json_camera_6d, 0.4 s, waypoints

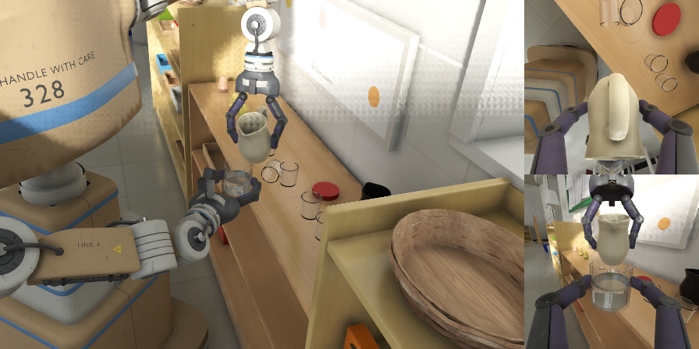R -50 9 954, 33 -45 83, 94 21 -26, 51, tips 0 -35 146, 0 33 146. L -17 -76 1008, -7 93 35, 95 16 -25, 67, tips 0 44 146, 0 -39 147. Camera 655, 4 -85 -53
{"right": {"position": [-0.050, 0.009, 0.954], "rotation": [0.062, -0.869, -0.491, 0.941, 0.214, -0.262], "gripper": 0.051, "thumb": [0.000, -0.035, 0.146], "index": [0.000, 0.033, 0.146]}, "left": {"position": [-0.017, -0.076, 1.008], "rotation": [0.293, -0.320, 0.901, 0.954, 0.163, -0.252], "gripper": 0.067, "thumb": [0.000, 0.044, 0.146], "index": [0.000, -0.039, 0.147]}}

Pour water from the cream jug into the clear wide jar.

{"right": {"position": [-0.050, 0.009, 0.954], "rotation": [0.061, -0.868, -0.492, 0.941, 0.214, -0.261], "gripper": 0.035, "thumb": [0.000, -0.010, 0.139], "index": [0.000, -0.005, 0.132]}, "left": {"position": [-0.009, -0.080, 1.007], "rotation": [0.251, -0.063, 0.966, 0.955, 0.176, -0.237], "gripper": 0.052, "thumb": [0.000, 0.015, 0.140], "index": [0.000, 0.002, 0.134]}}
